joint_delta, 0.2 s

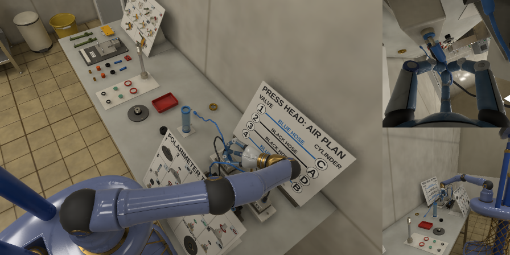R joints 34 83 38 46 15 96 -162, 575 2 137, -29 87 -40, -67 12 73, 7, tips 0 -10 133, 10 6 132, -12 5 133. Torso joints 595. Base. Camera 160 -317 982, 35 47 -81, 80 -60 0

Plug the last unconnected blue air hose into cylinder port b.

R499500500504500495499493t500504497i494496496m507498496 B500500500
